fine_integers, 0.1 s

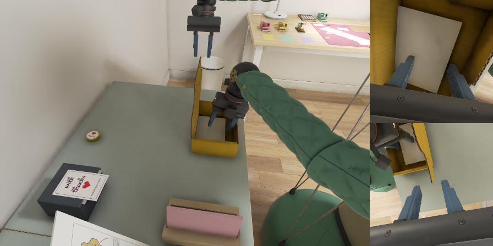R 680 -185 985, -3 31 -95, 100 -1 -3, 36. L 591 -29 791, 25 0 -97, -97 0 -25, 58. Base. Camera 637 595 1328, 10 -75 -65, -99 -14 2
68040,-18490,98520,-20533,-20197,-2974,3593,59054,-2850,79067,-20903,20884,-2624,5847,0,0,0

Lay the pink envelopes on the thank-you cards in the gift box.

68031,-18494,98530,-20537,-20201,-2962,3593,58708,-2846,80428,-20901,20884,-2623,5547,-2,-4,-1
